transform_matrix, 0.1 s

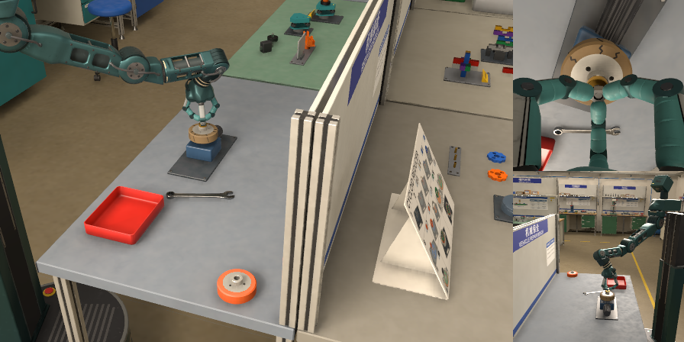R 547 270 133, 5 4 -100, 93 -38 3, 12, tips 0 -15 135, 13 7 136, -12 7 135. Base. Camera 715 -1416 1059, 1 83 -55, 100 0 2
matrix: 0.373 0.926 0.050 0.547 0.926 -0.375 0.039 0.270 0.055 0.032 -0.998 0.133; gripper: 0.012; thumb: 0.000 -0.015 0.135; index: 0.013 0.007 0.136; middle: -0.012 0.007 0.135
base: 0.000 0.000 0.000

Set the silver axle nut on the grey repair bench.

matrix: 0.445 0.894 0.040 0.546 0.894 -0.447 0.023 0.271 0.039 0.026 -0.999 0.136; gripper: 0.000; thumb: 0.000 -0.012 0.134; index: 0.005 0.002 0.130; middle: -0.005 0.003 0.130
